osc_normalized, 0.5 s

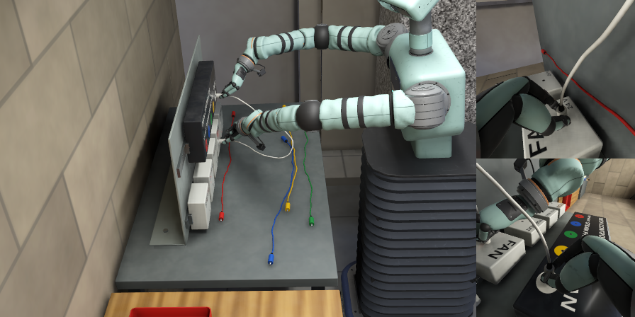R 643 -160 219, 77 1 -63, -2 100 0, 1, tips 16 30 104, 13 50 105, 5 38 53. L 646 -130 56, 78 -2 -63, 2 100 0, 2, tips 15 -29 104, 14 -50 105, 5 -38 53. Base. Camera 419 1623 1117, 9 -83 -54, -100 -6 -7

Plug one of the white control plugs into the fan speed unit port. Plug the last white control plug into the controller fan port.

[0.013, -0.001, -0.002, 0.000, 0.000, 0.000, 1.00, 0.000, 0.000, 0.000, 0.000, 0.000, 0.000, 0.000, 0.000, 0.000, 0.006, -0.001, -0.005, 0.000, 0.000, 0.000, 1.00, 0.006, -0.008, -0.007, 0.000, 0.000, 0.000, 0.000, 0.000, 0.000, 0.000, 0.000, 0.000]
